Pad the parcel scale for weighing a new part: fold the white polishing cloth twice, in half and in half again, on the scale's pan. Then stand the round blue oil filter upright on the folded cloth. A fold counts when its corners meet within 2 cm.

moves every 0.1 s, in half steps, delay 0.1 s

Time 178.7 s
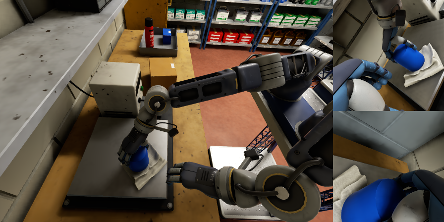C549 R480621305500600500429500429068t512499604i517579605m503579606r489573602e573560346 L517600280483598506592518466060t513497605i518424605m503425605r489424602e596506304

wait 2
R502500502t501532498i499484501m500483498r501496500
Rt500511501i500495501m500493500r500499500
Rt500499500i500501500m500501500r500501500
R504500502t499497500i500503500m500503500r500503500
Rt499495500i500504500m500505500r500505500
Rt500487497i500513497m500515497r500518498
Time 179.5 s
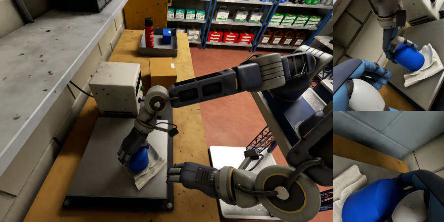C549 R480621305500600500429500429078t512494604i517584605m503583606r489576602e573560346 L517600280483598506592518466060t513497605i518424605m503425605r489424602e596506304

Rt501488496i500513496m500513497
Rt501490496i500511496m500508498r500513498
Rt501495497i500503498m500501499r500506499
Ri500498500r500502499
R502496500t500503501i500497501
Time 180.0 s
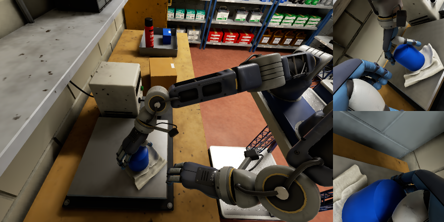C549 R480622305500600500429500429081t513481599i517594602m503594603r489594600e573560346 L517600280484598506592518466060t513497605i518424605m503425605r489424602e596506304

R502488500t499504502i501500500
R502478502t499504502i501502498
R502462502t500503501i501502498
R504448502i500502499
R506442506i500502499
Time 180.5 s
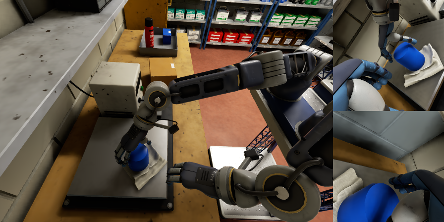C549 R480614305500600500429500429081t513485601i518591604m503594603r489594600e574557346 L517600280483598506592518466060t513497605i518424605m503425605r489424602e596506304

R509442514
R516450537
R527458559
R537466580
R542470592
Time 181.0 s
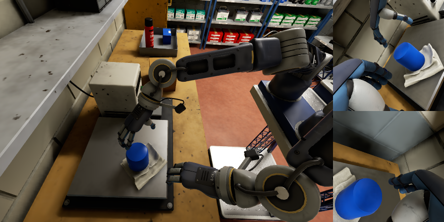C549 R485602318500600500429500429081t513486601i518591604m503594603r489594600e580540346 L517600280484598506592518466060t513497605i518424605m503425605r489424602e596506304

R544472596
R544472598
R542472598
R542474596
R540474592
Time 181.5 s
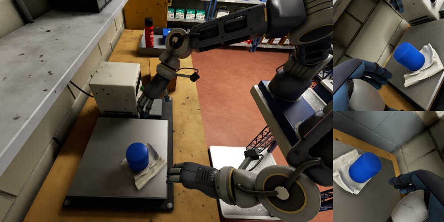C549 R496595344500600500429500429081t513486601i518591604m503594603r489594600e588521355 L517600280484598506592518466060t513497605i518424605m503425605r489424602e596506304

R536476586
R529482563
R520486541
R509492518
R504496506
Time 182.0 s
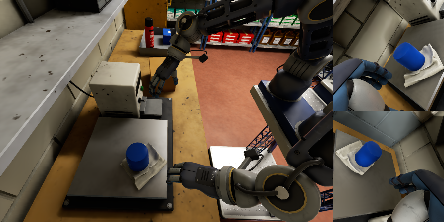C549 R502591359500600500429500429081t513486601i518591603m503594603r489594600e591514361 L517600280484598506592518466060t513497605i518424605m503425605r489424602e596506304

hold
hold
hold
hold
R502500498
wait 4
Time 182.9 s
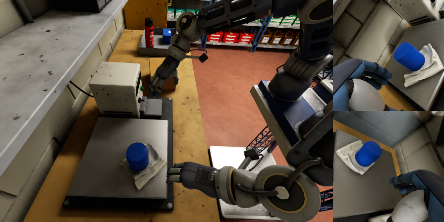C549 R502591359500600500429500429081t513486601i518592603m503594603r489594600e591514361 L517600280483598506592518466060t513497605i518424605m503425605r489424602e596506304

hold
hold
hold
hold
hold
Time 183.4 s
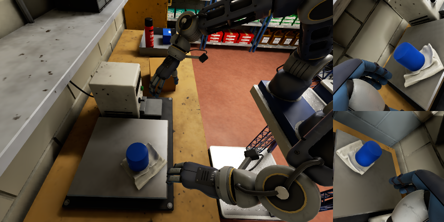C549 R502591359500600500429500429081t513486601i518592603m503594603r489594600e591514361 L517600280483598506592518466060t513497605i518424605m503425605r489424602e596506304

Ri500501499
Ri500501499
hold
hold
hold
R502498500
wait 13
Ri500503498
hold
Ri500503498
done
